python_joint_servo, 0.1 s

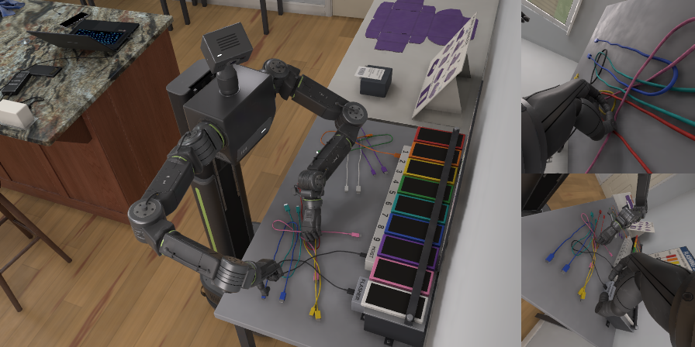R joints 112 78 -112 81 135 -80 -110, 479 -420 196, 34 7 -94, -21 98 0, 15, tips 14 20 90, 14 59 92, 5 36 63, -8 34 55, -18 33 50. L joints 65 16 -95 106 37 -53 19, 413 -111 -1, 25 5 -97, -21 98 0, 0, tips 15 -33 91, 16 -42 91, 6 -37 54, -8 -35 48, -18 -33 44. Torso joints 743. Base. Camera 984 -962 1370, -47 52 -71, 81 57 -11
right.servo_j([1.956, 1.367, -1.960, 1.419, 2.353, -1.401, -1.925])
right.gripper.move(0.015)
right.move_thumb(0.014, 0.020, 0.090)
right.move_index(0.014, 0.059, 0.092)
right.move_middle(0.005, 0.036, 0.063)
right.move_ring(-0.008, 0.034, 0.055)
right.move_little(-0.018, 0.033, 0.050)
left.servo_j([1.129, 0.285, -1.665, 1.853, 0.650, -0.930, 0.327])
left.gripper.move(0.000)
left.move_thumb(0.015, -0.033, 0.091)
left.move_index(0.016, -0.042, 0.091)
left.move_middle(0.006, -0.037, 0.054)
left.move_ring(-0.008, -0.035, 0.048)
left.move_little(-0.018, -0.033, 0.044)
torso.move(0.743)
base.move(0.000, 0.000, 0.000)

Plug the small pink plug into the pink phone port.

right.servo_j([1.956, 1.366, -1.960, 1.419, 2.354, -1.401, -1.925])
right.move_middle(0.005, 0.036, 0.062)
right.move_ring(-0.008, 0.034, 0.056)
right.move_little(-0.017, 0.033, 0.050)
left.servo_j([1.129, 0.285, -1.666, 1.852, 0.649, -0.928, 0.327])
left.move_thumb(0.020, -0.058, 0.070)
left.move_index(0.022, -0.020, 0.070)
left.move_middle(0.006, -0.037, 0.053)
left.move_ring(-0.009, -0.036, 0.047)
left.move_little(-0.017, -0.034, 0.043)
